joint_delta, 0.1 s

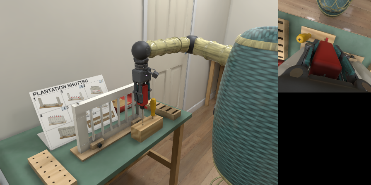R joints 93 42 93 126 96 94 -84, 557 -77 234, -3 -3 -100, 20 98 -3, 42. Torso joints 630. Base. Camera 113 673 623, 48 -78 -39, -85 -53 0

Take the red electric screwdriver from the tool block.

R533498530493547525495490 T496 B500500500
